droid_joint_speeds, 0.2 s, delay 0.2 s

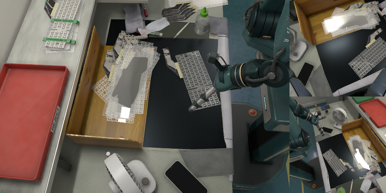R joints 31 -115 4 146 -57 58 -123, 356 76 306, 69 -20 -70, -31 -95 -3, 106, tips 0 -93 100, 10 93 101, -10 93 101. Torso joints 746. Camera 429 429 933, 11 -43 -90, -99 -10 -7

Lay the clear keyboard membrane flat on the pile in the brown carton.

[0.06, 0.62, 0.34, -0.06, -0.07, -0.39, 0.60, 0.00, 0.000, 0.000, 0.000, 0.000, 0.000, 0.000, 0.000, 0.000, 0.000, 0.003]
